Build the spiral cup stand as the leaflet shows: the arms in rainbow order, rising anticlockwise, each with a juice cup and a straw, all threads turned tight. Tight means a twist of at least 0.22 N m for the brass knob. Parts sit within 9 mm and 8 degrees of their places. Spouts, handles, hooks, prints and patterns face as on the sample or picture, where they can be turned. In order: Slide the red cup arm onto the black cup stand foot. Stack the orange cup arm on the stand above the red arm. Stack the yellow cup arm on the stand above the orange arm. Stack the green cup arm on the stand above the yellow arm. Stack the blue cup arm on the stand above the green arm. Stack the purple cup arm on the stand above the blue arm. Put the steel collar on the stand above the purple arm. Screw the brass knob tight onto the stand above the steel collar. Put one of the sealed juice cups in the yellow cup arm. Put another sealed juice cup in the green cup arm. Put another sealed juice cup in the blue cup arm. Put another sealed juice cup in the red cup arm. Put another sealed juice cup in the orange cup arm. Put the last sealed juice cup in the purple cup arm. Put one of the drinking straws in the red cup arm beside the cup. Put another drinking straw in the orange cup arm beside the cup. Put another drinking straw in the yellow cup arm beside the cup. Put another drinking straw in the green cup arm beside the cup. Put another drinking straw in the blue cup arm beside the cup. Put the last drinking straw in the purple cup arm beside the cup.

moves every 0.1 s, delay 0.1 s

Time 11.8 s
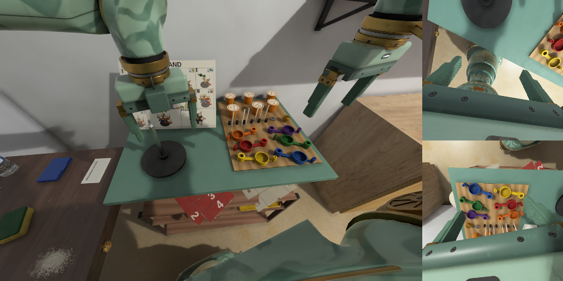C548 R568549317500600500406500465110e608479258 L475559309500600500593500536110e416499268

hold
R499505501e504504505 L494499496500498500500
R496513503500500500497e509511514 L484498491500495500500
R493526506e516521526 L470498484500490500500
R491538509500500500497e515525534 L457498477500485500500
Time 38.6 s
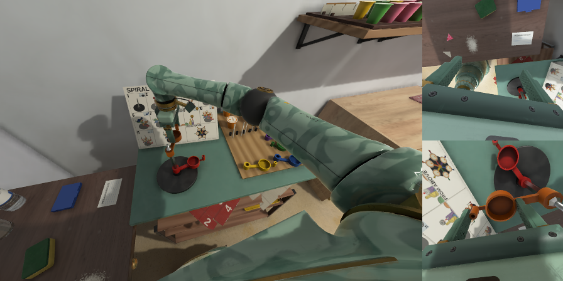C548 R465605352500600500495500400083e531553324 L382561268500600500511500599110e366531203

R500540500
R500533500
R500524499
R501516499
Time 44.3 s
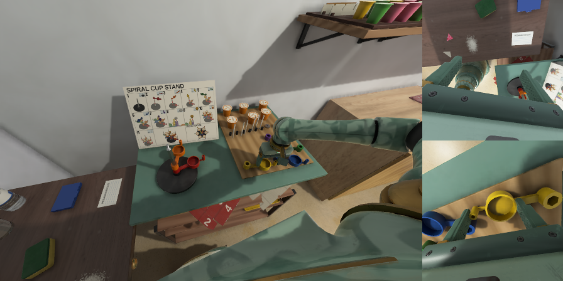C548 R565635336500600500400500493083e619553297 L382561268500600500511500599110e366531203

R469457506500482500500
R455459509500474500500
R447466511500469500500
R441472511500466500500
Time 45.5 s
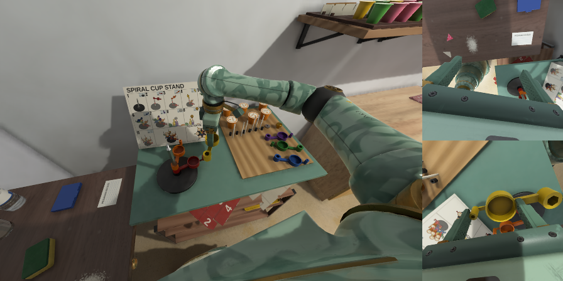C548 R500599345500600499484499401083e573552327 L382561268500600500511500599110e366531203

R439477498501465501500
R439477497501464501500
R439478496500464501500
R440479495500465501500
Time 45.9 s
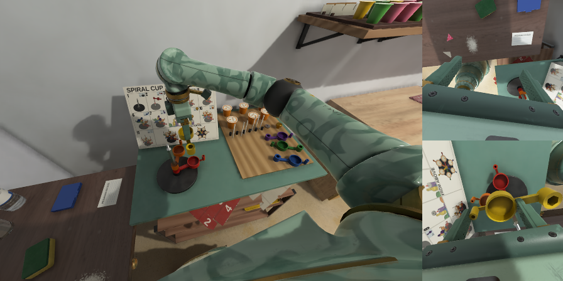C548 R474590344501600499537499407083e546548328 L382561268500600500511500599110e366531203

R442482494501467501500
R446486494501469501500
R453493493501472501500
R468504495501481501500
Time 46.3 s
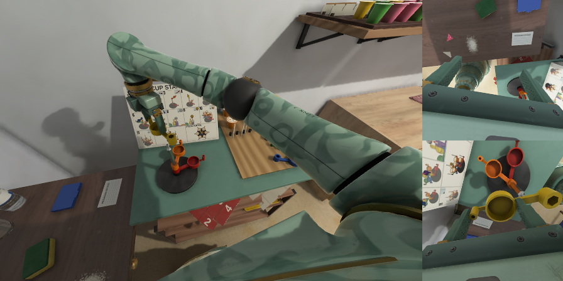C548 R450583342501600498575498434083e519544320 L382561268500600500511500599110e366531203

R483513498501490501500
R494511501
hold
R501500500500500500500
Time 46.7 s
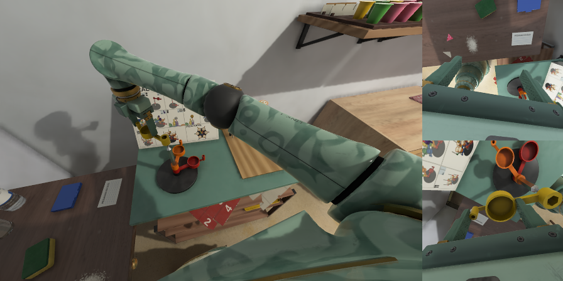C548 R443586341500600499584499446083e508544313 L382561268500600500511500599110e366531203

hold
R501502500
R501509501
R501517501
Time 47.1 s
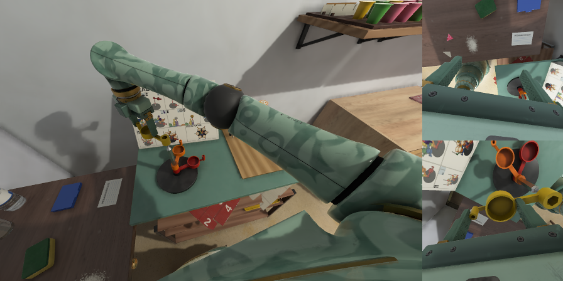C548 R443587341500600499584499446083e508544313 L382561268500600500511500599110e366531203

R500519500501500500500
R500516500
R501513499
R501513500
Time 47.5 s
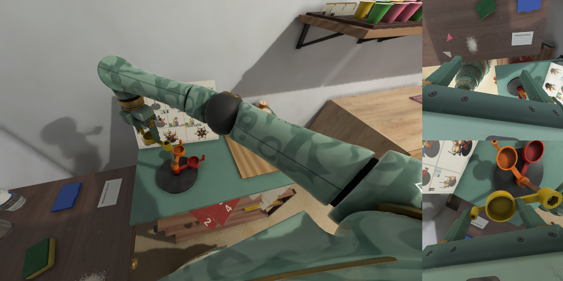C548 R443594341500600500584499446083e509548313 L382561268500600500511500599110e366531203

R500520500
R500528500
R500536499
R501539500
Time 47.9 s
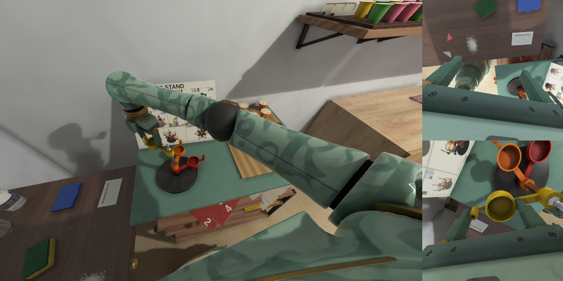C548 R443602341501600500584499446083e509553312 L382561268500600500511500599110e366531203

R501534500
R500526500
R500518499
R501513499
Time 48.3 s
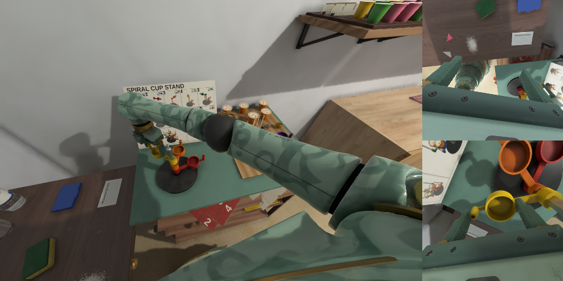C548 R443618341501600499584499446083e508559309 L382561268500600500511500599110e366531203

R501506500
hold
hold
R500500500500500501513
